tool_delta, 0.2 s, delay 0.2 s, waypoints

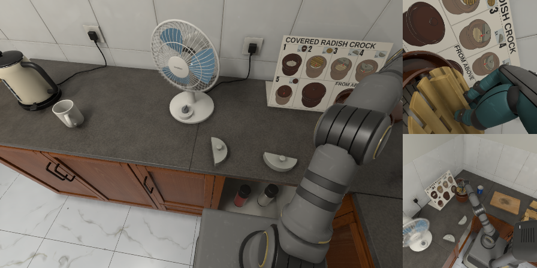R 579 432 479, 41 90 -11, 25 0 97, 4, tips 13 29 105, 18 45 106, 3 46 106. Base. Camera 644, 0 80 59, 100 0 0

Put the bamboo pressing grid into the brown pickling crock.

R498501518500499501496t501509497i499494498m500497499 B500500500
